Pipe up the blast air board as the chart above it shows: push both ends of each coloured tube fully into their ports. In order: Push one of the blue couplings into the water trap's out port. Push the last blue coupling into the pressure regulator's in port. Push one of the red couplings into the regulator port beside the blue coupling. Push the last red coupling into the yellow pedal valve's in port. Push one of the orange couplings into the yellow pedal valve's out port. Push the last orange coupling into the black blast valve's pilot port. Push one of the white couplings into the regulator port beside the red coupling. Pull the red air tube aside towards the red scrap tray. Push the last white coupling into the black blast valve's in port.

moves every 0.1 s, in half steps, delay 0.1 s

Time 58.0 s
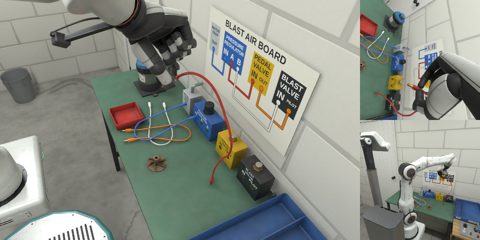C542 R500581375547588494515499599000t524553655i526578657m510563590r486561581l469559574e370534361

R499488521527526497500
R499492521527524497500
R499494521527524497500
R499496521527524497500
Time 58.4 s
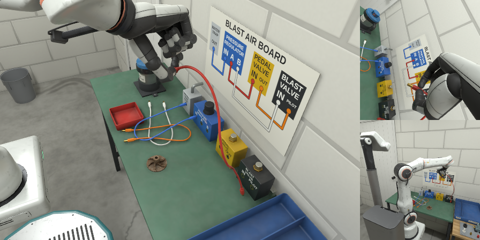C542 R500579381548588502534480592000t524553655i526578657m510563590r486561580l469559573e362534362

R499500521528524500500
R499502521528524500500
R501504522527524501500
R498504523527524501500
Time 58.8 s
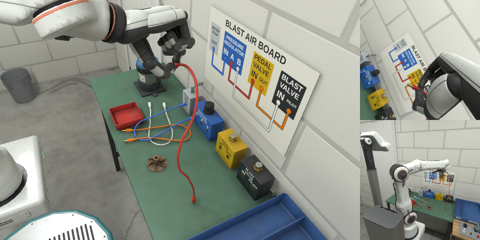C542 R500579386549587511550462578000t524553655i526578657m510563590r486561580l469559573e355534363

R498508523527522501500
R498508523526522503500
R499510521528522506500
R498512523528522506500
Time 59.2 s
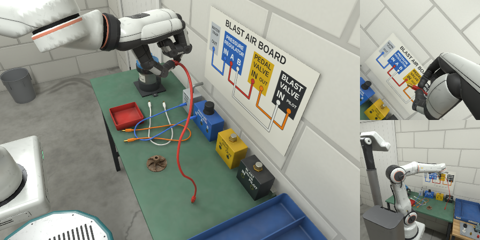C542 R500581391548585520564450559000t524553655i526578657m510563590r486561580l469559573e350535363

R498516523528522506500
R500516523527522508500
R500520523527522508500
R499520525526522510500
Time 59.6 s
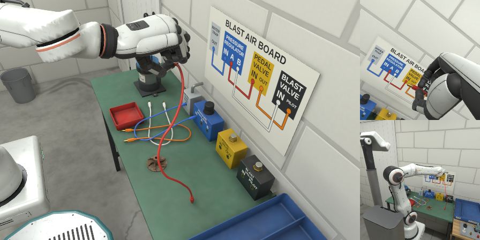C542 R500585397547583530575444535000t525553655i526578657m510563590r486561580l469559573e346536362

R497522525526522510500
R499522525526522512500
R499528527525522513500
R500530530523522513500
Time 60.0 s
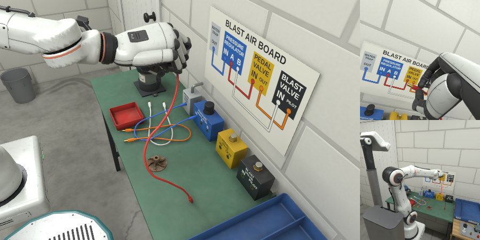C542 R500590403546580539584447510000t525553655i526578657m510563590r486561580l469559573e344536359

R499536532520524514500
R501544539516526514500
R502554548511526517500
R502556546510526519500
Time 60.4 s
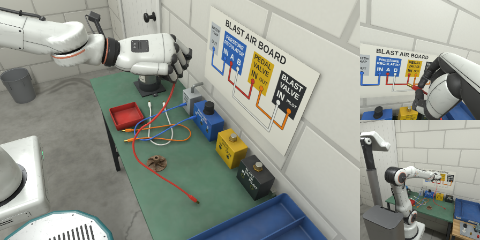C542 R500599411545579542589457487000t525553655i526578657m510563590r486561580l469559573e347536356

R501554539512526519500
R501550532515526518500
R504550531515526518500
R504550529514528520500
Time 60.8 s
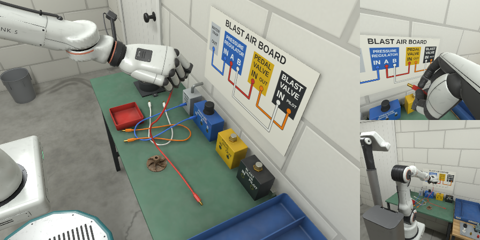C542 R500611419542581541589472465000t525553655i526578657m510563590r486561580l469559573e356534356

R504552529512528519500
R504554531512530519500
R504556531510530519500
R504558529508530518500
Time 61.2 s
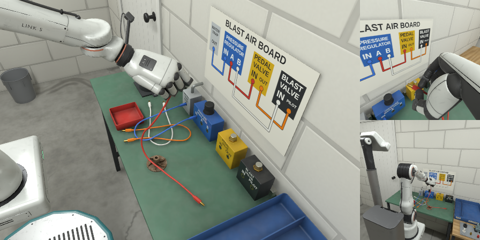C542 R501622426539583540582489443000t525553655i526578657m510563590r486561580l469559573e367533362

R504562529506530519500
R507562528504530518500
R509566529504532518500
R509572529505532517500
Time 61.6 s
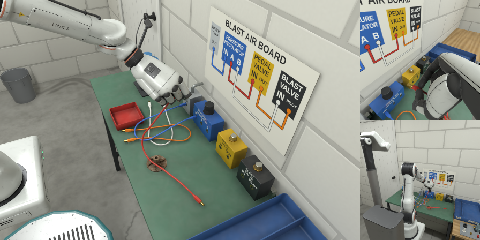C542 R502636432536587535567502425000t525553655i526578657m510563590r486561580l469559573e380535373

R507572526503530516500
R503544514500518511500
R501512503
R499496497500500500500
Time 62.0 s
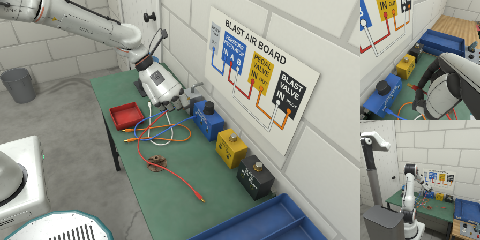C542 R504649437534590529551509415000t525553655i526578657m510563590r486561580l469559573e393541384

Rt504518490i504483489m500501498l500501499
Rt504513493i503487492m500501497r500501498l500501498
Rt503510495i502491494
Ri502491495
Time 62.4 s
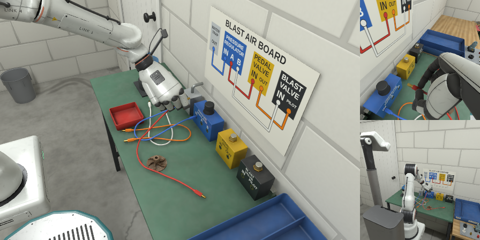C542 R504648437534590529551509415000t525553655i526578657m510564588r486562578l468560571e393541385

R499496496m500500501r499500500l501500501
R500496494
hold
hold
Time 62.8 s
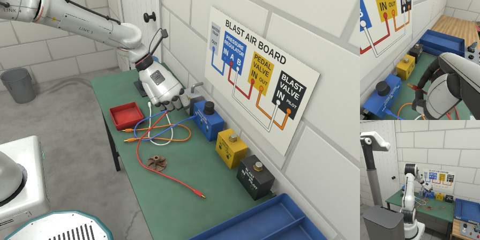C542 R504648436533590529552509415000t525553655i526578657m510564588r485562578l468560571e393541384

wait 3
R507538511499510504500t502508496i501492496m500500501l501499501
R513580524497516509500t502507496i501493496
R517604530493512512500r500500501
R518602526494504511500
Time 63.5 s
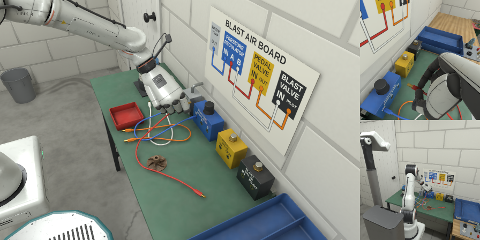C542 R505657439532591526546509412000t525553655i526578657m510564589r485562579l469559572e399545390

R520600520495500509500t502508496
R522596516493500508500t502509496i502492496
R522582515r500500499
R522562510499500502500t502510495i501491495
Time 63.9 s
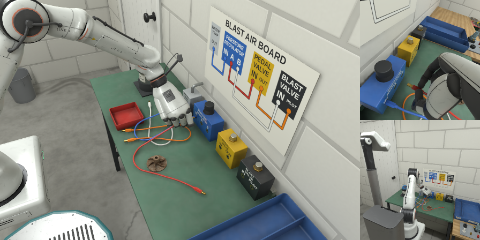C542 R510679444525595520543507410000t526552655i526578657m509564589r485561580l469559572e412558402

R511530504500500500500
R503506499500500500500
hold
Rt502506497i501494497
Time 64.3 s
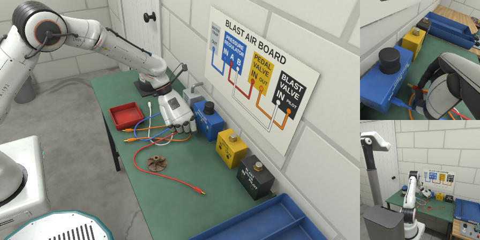C542 R512688445524595519543507410000t525552655i526578657m510564589r486561579l469559572e417564406

R501498498t501504498i501496498
R508498503499496504500
R515498506497492508500r500500501
R518498504497492508500m500499501
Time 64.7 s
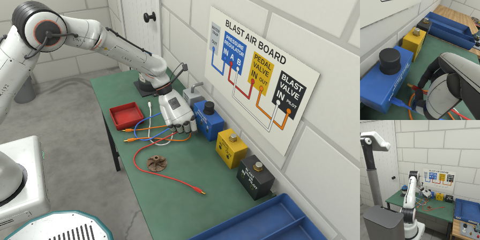C542 R513688446523595519544507410000t525552655i526578657m510564589r486561579l469559572e417565406

R516498504498494506500
R512498502
R508496501
R508496503
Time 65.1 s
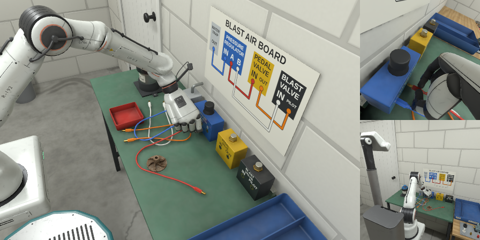C542 R516688447518597518548507412000t525552655i526578657m510563590r486561580l469559573e419567407

R508498503
R506500500
hold
hold
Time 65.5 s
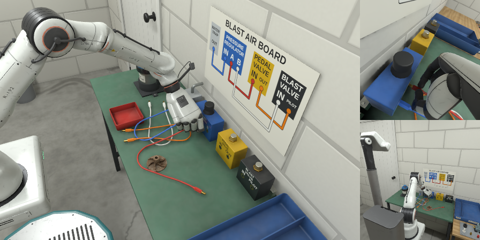C542 R518688448518597518547507412000t525552655i526578657m510563590r486561580l469559573e420568407

Rt501505498
R500496500t501506497i501495497r500500499
Ri501495498m500501499
R502496501t501505498i500496498
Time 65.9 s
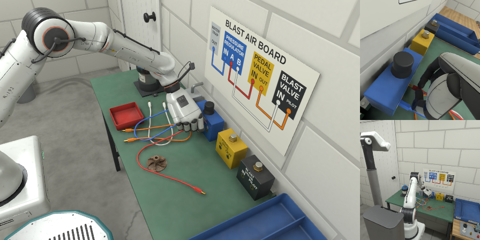C542 R518688448518597518548507412000t525552655i526578657m510563590r486561580l469559573e420568407

R502498501
R502498501t501504498
Ri501497498m500499502r500500501l501500501
Rt501503499m500499503r500499502l501499502
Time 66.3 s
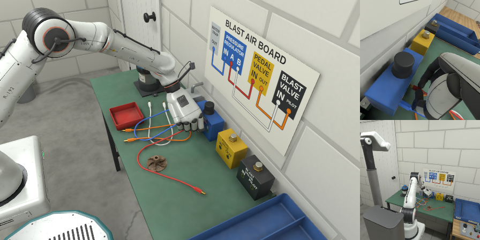C542 R518688448518597518547507412000t525552655i526578657m510564589r486561580l469559572e420569407

Rt501506497i501495497m500499504r500499503l501499503
Rt502515492i502486492m500499504r500499503l501499503
R502498501t504526485i505476484m500500502
R506498502t505531481i507471480m500500499r500500499l500500499
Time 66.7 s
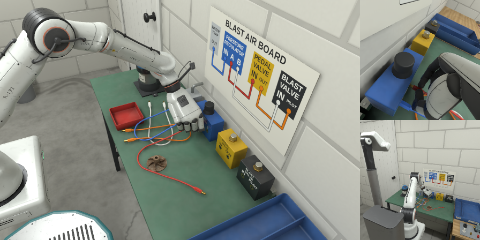C542 R519688448518597518547507412000t525553655i526578657m510563594r486560584l469558576e420569407

R507498505m500501497r499501497l500501497
R512496509t505531480i507470479m500501496r499501497
R516498510r500501497l500501498
R516498510506500502500
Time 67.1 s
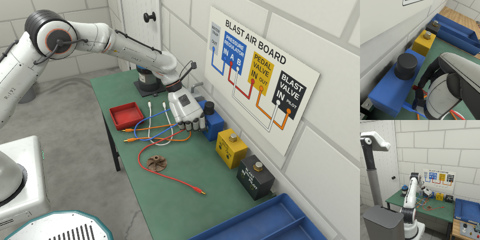C542 R520688449518597518547507412000t525553655i526578657m510564590r485561581l469559573e421570408

R517496513511500504500
R517496513513498505500
R514494514513498505500
R515496512513498505500
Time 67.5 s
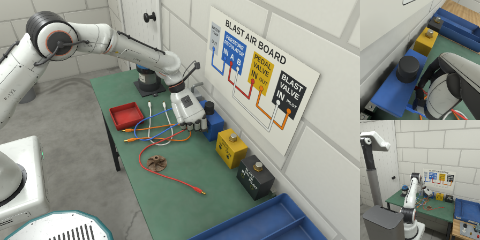C542 R521688450515596524546515412000t524554655i526579657m510564590r486561580l469559572e423570406

R515500512515496505500
R518498509515496505500
R519496507512498507500
R517496511508498503500
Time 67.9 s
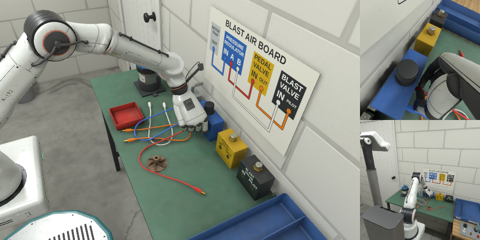C542 R522688450511594534545525414000t522554655i526578657m510564590r486561580l469559572e423569403

R514494514
hold
R514494514
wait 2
R507496505502496501500t507527483i506473482m500501499r499501499l501501499
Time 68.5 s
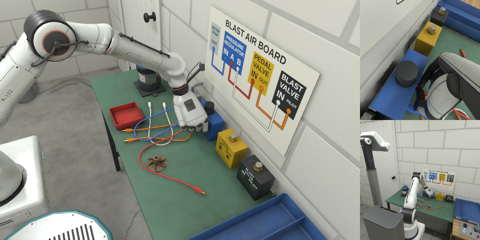C542 R522688450511593535544527415000t521554655i526579657m510564590r486561580l469559572e424568402

R501496498t506523486i505476485m500501497r499501498l500501498
R497498497t505519489i504480488m500501496r499501497l500501498
R497498497t505515492i503484491m500501496r500501497l500501498
R496498499t504511494i502488494r500502497l500501498
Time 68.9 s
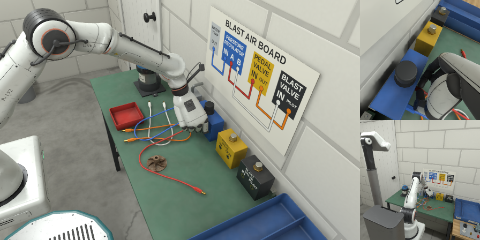C542 R522688450510593536546528415000t522553655i527578657m510565586r485562577l468560570e423567402

R496498499t503507496i501492496
Rt503504498i501495498m500500501r500501500l501500501
Rt502503498m500499503r500500502l501499502
Rt501503499i500497499r500499502
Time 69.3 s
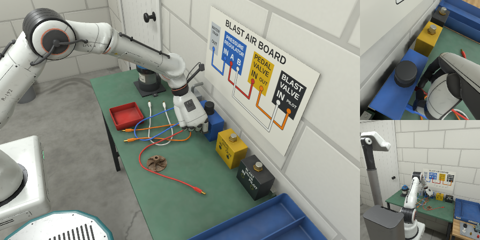C542 R521688450510593536546528416000t523552655i526578657m510566585r486562576l468561569e423567402

Rt500501499i500499499m500500499r500500499l500500499
R496498499t499500500i500501500
Rt499499500i500501500m500501498
R499498497t500498500i500502500r500500499
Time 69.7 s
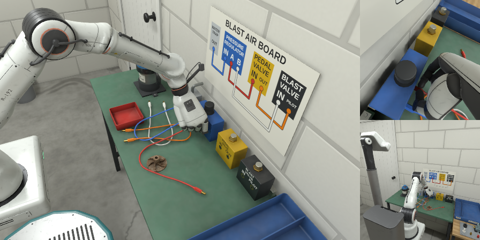C542 R521687450510593536546528416000t523552655i526579657m510565585r486562576l467561569e423567401

Rt500497500i500502500
Rt500494500i499507500m500498505r500497503l500500503
Rt501495500i499507500m500496510r500497508l502497508
Rm500494512r500497512l503495508
Rm499498511r500499507l502496509
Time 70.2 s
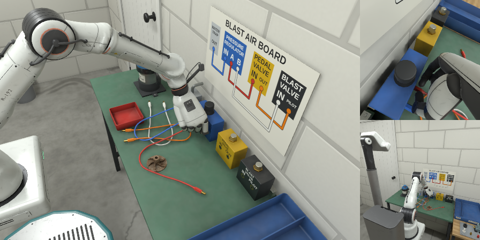C542 R521687450510593536546528416007t523546655i525586657m510563590r486559580l468560573e423567401

Rm499500509r500499508l500500505
Rm499502507r500499506l500500504
Rt500501500m500500503r500499504
R498494499m500501502r500500502l501500502
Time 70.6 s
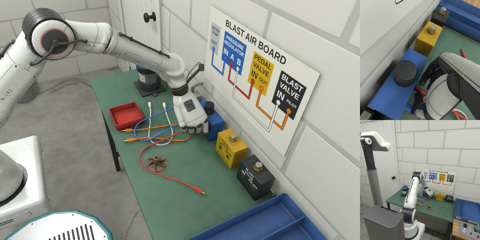C542 R521687450510593536546528416008t524545655i525588657m509561603r486557591l469557581e423567401

R496490499498500499500l501500502
R491484497494502493500
R487478495491504488500l500499501
R481470495488506485500
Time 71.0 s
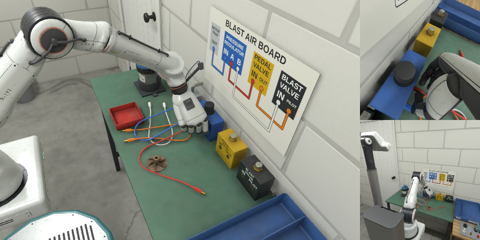C542 R521686449511593534546525415007t524546655i525588657m509561605r486557593l470556584e422566402

R474468495485508482500
R474468495485506482500
R477472494488506485500
R485482494492504493500
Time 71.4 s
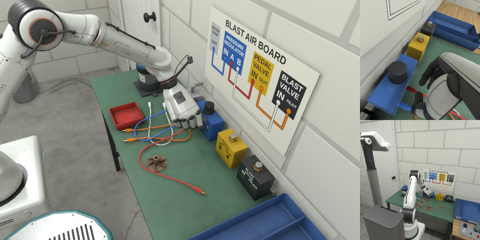C542 R517680448524594525545512411007t524546655i525588657m509562605r486557593l470555584e416561403

hold
R501500498500500500500
hold
hold
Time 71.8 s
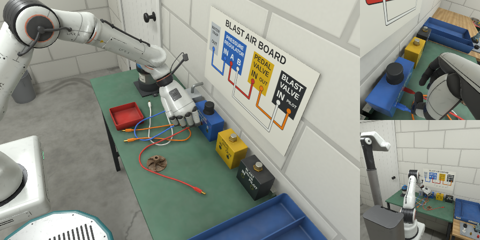C542 R515678447528594521543507410007t524546655i525588657m509562605r486557593l470555584e414561404

R487480478500506500500t501498500i500501500
R477462453500512500500
R477454430500522500500t500498500
R480462414500530500500i500500499
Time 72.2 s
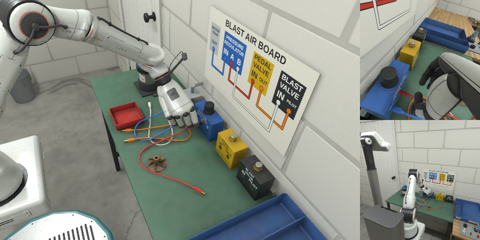C542 R513674443529594520539507408009t525545655i525589657m509562605r486557593l470555584e412557401

R488474406500536500500
R493482408500538500500
R498492412499538502500
R501498415497536501500
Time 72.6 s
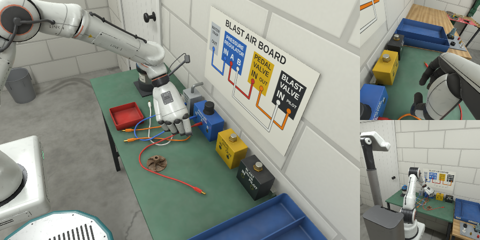C542 R510667423534593513516508402010t524544655i525589656m509562605r486557593l470555584e409552394

R505506417497538501500
R504512419497538501500
R505520421497536503500
R507528424495536502500
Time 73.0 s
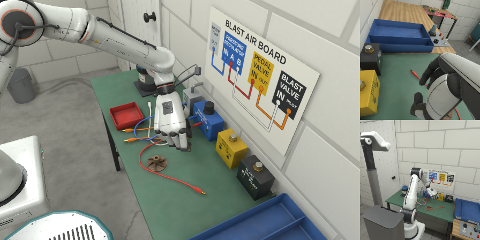C542 R511669405535594503488507401010t524544655i525589656m509562605r486557593l470555584e414553391

R507544428494536504500
R510556433494532504500
R506556453493520506500
R501546473496510505500
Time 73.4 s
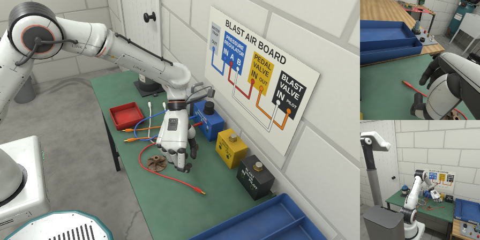C542 R513678389531595491463503407010t524544655i525589656m509562605r486557593l470555584e424561390

R498526489
R499506497
R498498499
hold
